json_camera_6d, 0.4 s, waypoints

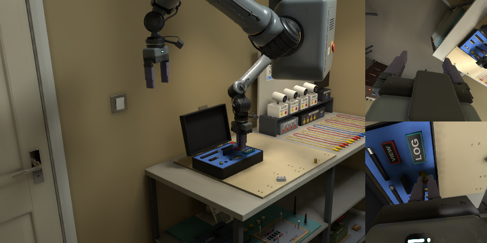R 291 120 1879, 4 96 29, 67 19 -72, 14. L -87 -141 1352, 4 96 29, 44 -28 85, 94. Base. Camera 803, -4 -96 -29
{"right": {"position": [0.291, 0.120, 1.879], "rotation": [0.741, -0.226, 0.632, 0.670, 0.186, -0.719], "gripper": 0.014}, "left": {"position": [-0.087, -0.141, 1.352], "rotation": [-0.897, -0.092, 0.433, 0.441, -0.281, 0.853], "gripper": 0.094}, "base": [0.000, 0.000, 0.000]}

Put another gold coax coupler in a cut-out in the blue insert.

{"right": {"position": [0.234, 0.148, 1.849], "rotation": [0.742, -0.225, 0.632, 0.669, 0.187, -0.719], "gripper": 0.007}, "left": {"position": [-0.087, -0.141, 1.352], "rotation": [-0.897, -0.091, 0.433, 0.441, -0.282, 0.852], "gripper": 0.094}, "base": [0.000, 0.000, 0.000]}
